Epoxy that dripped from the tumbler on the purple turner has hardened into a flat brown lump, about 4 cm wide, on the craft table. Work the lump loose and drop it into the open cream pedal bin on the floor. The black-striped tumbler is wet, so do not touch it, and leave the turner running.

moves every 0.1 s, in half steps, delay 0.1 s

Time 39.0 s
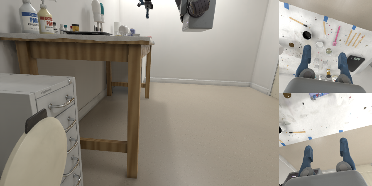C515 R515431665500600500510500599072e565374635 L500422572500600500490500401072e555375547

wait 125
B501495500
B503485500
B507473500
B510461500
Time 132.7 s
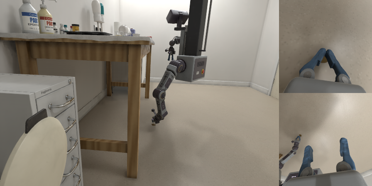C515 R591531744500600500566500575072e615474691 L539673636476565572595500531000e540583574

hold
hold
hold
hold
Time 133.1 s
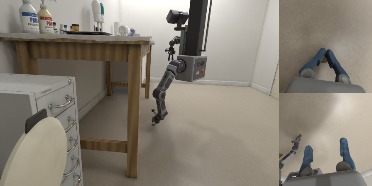C515 R591531744500600500566500575072e615474691 L539673636476565572595500531000e540583574

hold
hold
hold
hold
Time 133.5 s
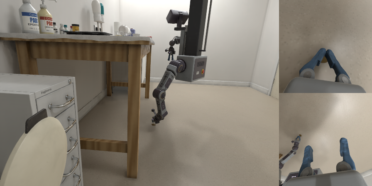C515 R591531744500600500566500575072e615474691 L539673636476565572595500531000e540583574

L500500500496500500540
L500500500492500498540
L500502500485500495540
L500506500477500492540
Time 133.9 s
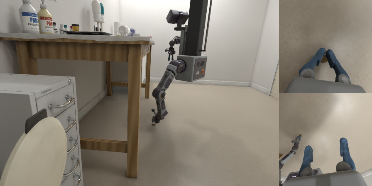C515 R591531744500600500566500575072e615474691 L539673635477567570595500531006e539583573

L500508500467500489540
L503508499460500486536
L503508499457500484500
L503506499457500484500
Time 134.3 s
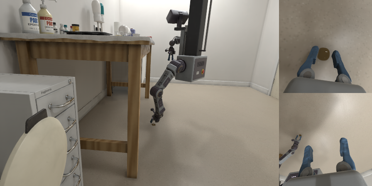C515 R591531744500600500566500575072e615474691 L539674635481581556595500532041e535580574

L501506498458502487500
L502506496458502487500
L503506497456502486500
L501506498457500484500
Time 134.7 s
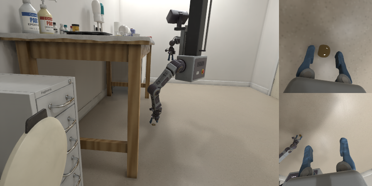C515 R591531744500600500566500575072e615474691 L540675635489593535595500531054e529577578

L501504498460500486500
L501504498464500488500
L501502498473500492500
L503500499481500493500
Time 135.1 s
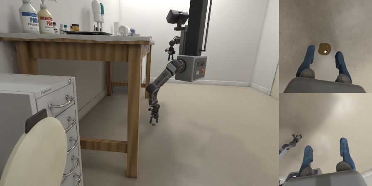C515 R591531744500600500566500575072e615474691 L540676635496599513595500531054e528578586

hold
hold
hold
hold
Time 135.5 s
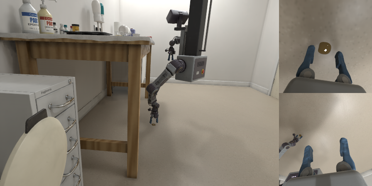C515 R591531744500600500566500575072e615474691 L540676634498600507595500531054e528578590

hold
hold
hold
hold
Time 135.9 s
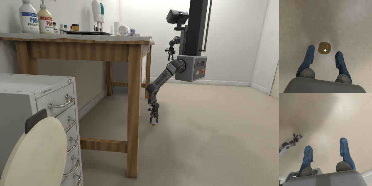C515 R591531744500600500566500575072e615474691 L540676635498600507595500531054e528578590

hold
hold
hold
hold
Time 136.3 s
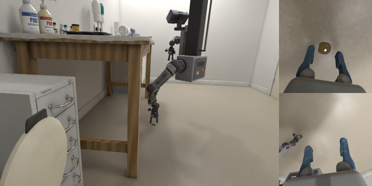C515 R591531744500600500566500575072e615474691 L540676634498600507595500531054e528578590

hold
hold
hold
hold
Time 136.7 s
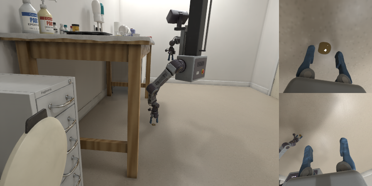C515 R591531744500600500566500575072e615474691 L540676634498600507595500531054e528578590

L500504500500500500492
L500508500
L500514500
L498518499
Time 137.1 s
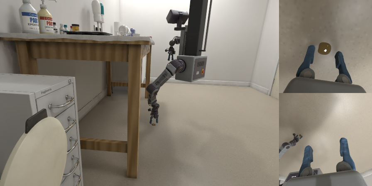C515 R591531744500600500566500575072e615474691 L540677635498600507595500531048e528579591

L500520500
L500520500
L500518500
L499514502
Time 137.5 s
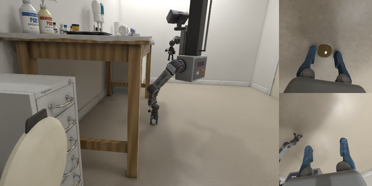C515 R591531744500600500566500575072e615474691 L540680634498600507595500531046e530580592

hold
hold
hold
hold
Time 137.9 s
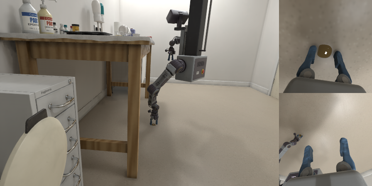C515 R591531744500600500566500575072e615474691 L540680635498600507595500531047e530580592

hold
hold
hold
hold
